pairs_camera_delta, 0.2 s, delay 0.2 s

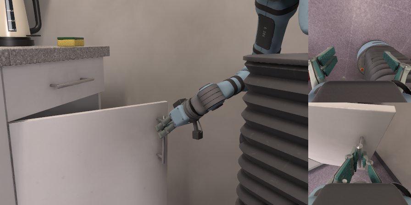R 32 91 947, -54 46 70, 74 -13 66, 11. L 200 234 255, 0 98 21, -44 -19 88, 120. Camera 884, 0 -98 -21

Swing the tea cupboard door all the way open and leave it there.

R: position x=+3 y=+1 z=-6 rotation rx=-0.2 ry=+0.1 rz=+0.0 grip=-11 | L: position x=+0 y=+0 z=+0 rotation rx=+0.0 ry=+0.0 rz=+0.1
